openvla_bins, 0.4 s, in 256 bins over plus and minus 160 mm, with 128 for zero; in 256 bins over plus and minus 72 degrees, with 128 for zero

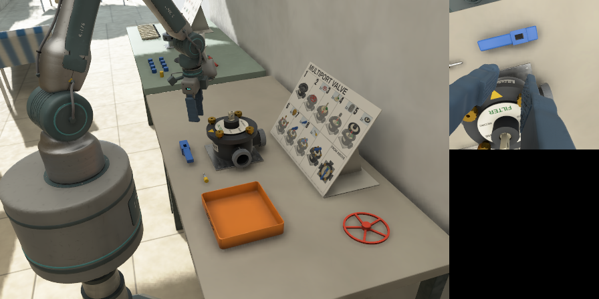R -91 -126 1333, 7 80 60, 23 -60 77, 35. Base. Camera 749, -5 -85 -53

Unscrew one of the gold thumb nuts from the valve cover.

152 126 129 135 201 171 100 128 128 128
